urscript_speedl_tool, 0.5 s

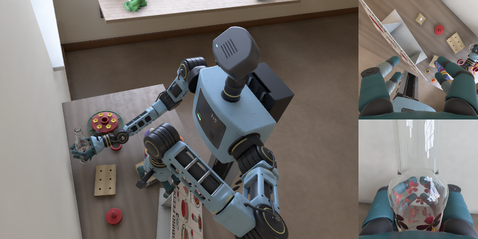R -370 1074 652, -88 0 -47, -47 0 88, 5, tips 18 -10 127, 19 11 127, -19 11 127, -19 -11 127. L 12 753 369, 0 100 0, -81 0 58, 72, tips 19 44 131, 19 -44 131, -19 -44 131, -19 44 131. Base. Camera 1162, 8 77 63, 99 -10 0

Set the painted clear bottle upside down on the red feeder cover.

speedl(in_tool([0.019, 0.000, -0.007, 0.00, 0.00, 0.00]), a=5) # right
rq_move(255) # right
set_thumb([0.000, 0.000, 0.000]) # right
set_index([0.000, 0.000, 0.000]) # right
set_middle([0.000, 0.000, 0.000]) # right
set_ring([0.000, 0.000, 0.000]) # right
speedl(in_tool([0.000, 0.000, 0.000, 0.00, 0.00, -0.11]), a=5) # left
rq_move(91) # left
set_thumb([0.000, 0.000, 0.000]) # left
set_index([0.000, 0.000, 0.000]) # left
set_middle([0.000, 0.000, 0.000]) # left
set_ring([0.000, 0.000, 0.000]) # left
set_base([0.000, 0.000, 0.000])
